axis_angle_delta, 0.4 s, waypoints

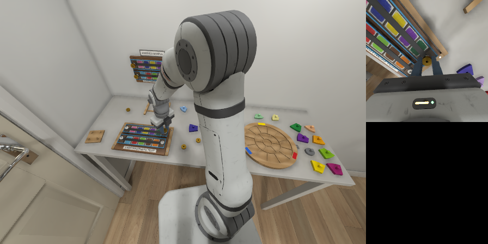R 455 166 872, 1 0 -100, 62 -79 1, 23. Base. Camera 1 138 1444, 65 -10 -75, -15 -99 0

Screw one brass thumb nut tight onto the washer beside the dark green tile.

position: -0.1 0.0 0.1; rotation: 0.00 0.00 1.00 33.0; gripper: 3.8
base: 0.0 0.0 0.0
